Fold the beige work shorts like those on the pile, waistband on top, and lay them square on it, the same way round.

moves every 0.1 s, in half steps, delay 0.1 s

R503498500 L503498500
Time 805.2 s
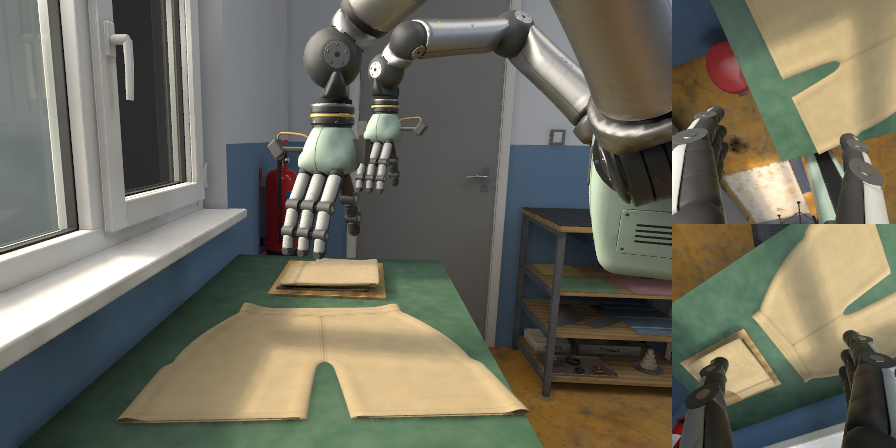C511 R526527508501600500454500411126t500425645i523574647m500574647r477574647e599445531 L498538411500600500545500589126t500576645i523426647m500426647r477426647e541450349

L502498499500498500500
L499500493500492500500
L496504483498482501500e504498499
L492506468498470501500e511494494
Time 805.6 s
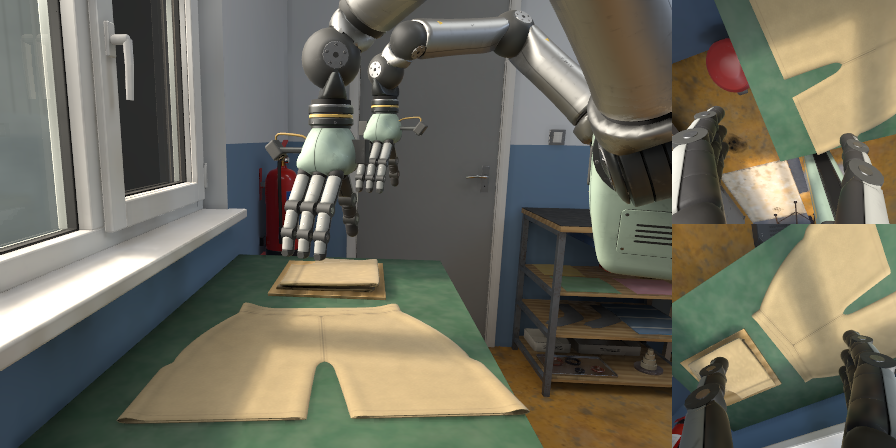C511 R526527508501600500454500411126t500425645i523574647m500574647r477574647e599445531 L497539409500600500539500592126t500576645i523426647m500426647r477426647e541450349

L490508456497458503500e514494489
L488514443498446504500e519494485
L486518432498436504500e523494481
L487518420500428503500e525496477
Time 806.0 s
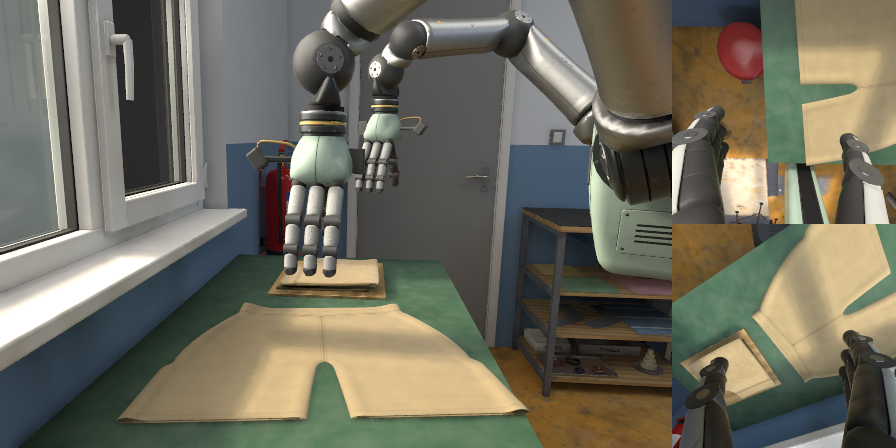C511 R526527508501600500454500411126t500425645i523574647m500574647r477574647e599445531 L494542396499600498500502600126t500576645i523426647m500426647r477426647e546449344

L491520415500422503500e527498476
R504500502 L495524411500418503500e528498475
L501526406500414503500e530500473
L508526408500416503500e530502473
